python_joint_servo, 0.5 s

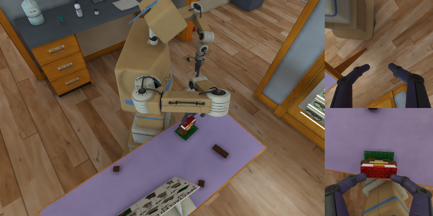R joints 100 4 -114 125 -66 -6 -25, 247 -109 849, 0 0 -100, -60 -80 0, 52, tips 0 -35 134, 0 33 136. L joints 85 59 -108 123 -72 -16 70, 280 344 807, 0 0 -100, -13 99 0, 43, tips 0 31 146, 0 -29 147. Torso joints 494. Base. Camera 162 -796 1861, -7 59 -80, 99 14 2
right.servo_j([1.743, 0.078, -1.993, 2.182, -1.148, -0.110, -0.444])
right.gripper.move(0.052)
right.move_thumb(0.000, -0.035, 0.134)
right.move_index(0.000, 0.033, 0.136)
left.servo_j([1.478, 1.024, -1.880, 2.155, -1.251, -0.275, 1.222])
left.gripper.move(0.043)
left.move_thumb(0.000, 0.031, 0.146)
left.move_index(0.000, -0.029, 0.147)
torso.move(0.494)
base.move(0.000, 0.000, 0.000)

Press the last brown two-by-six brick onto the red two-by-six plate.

right.servo_j([1.772, 0.083, -1.967, 2.203, -1.158, -0.079, -0.424])
right.gripper.move(0.051)
right.move_thumb(0.000, -0.035, 0.133)
right.move_index(0.000, 0.034, 0.133)
left.servo_j([1.477, 1.024, -1.881, 2.154, -1.250, -0.276, 1.221])
left.gripper.move(0.044)
left.move_index(0.000, -0.030, 0.147)
